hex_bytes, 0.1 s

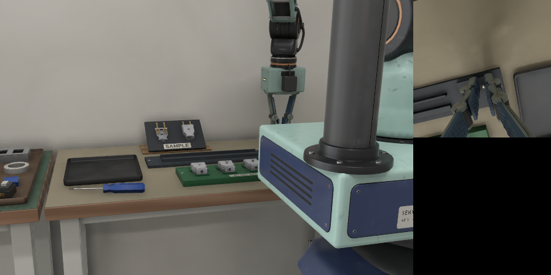R 189 291 1134, 0 100 0, 97 0 24, 12. Base. Camera 1179, 0 25 97, 100 -1 0

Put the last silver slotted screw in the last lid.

8007FD805800800800FFE800800800
